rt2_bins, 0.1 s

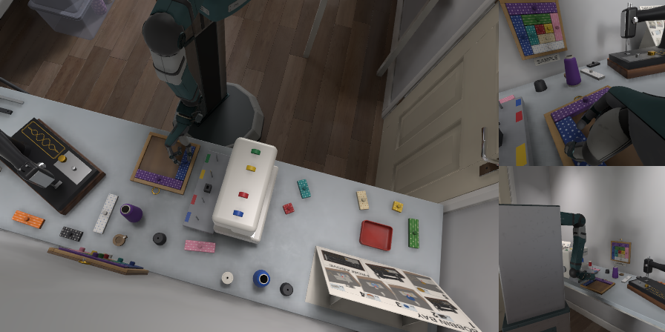R 257 -447 42, 68 -32 -66, -43 -90 -1, 14, tips 15 26 124, 15 67 125, 7 43 73. Base. Camera 664 -634 1141, -18 28 -94, 77 64 5

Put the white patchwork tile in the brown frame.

0 130 119 134 127 126 126 220 128 128 128 128 128 128 128 128 128 128 128 128
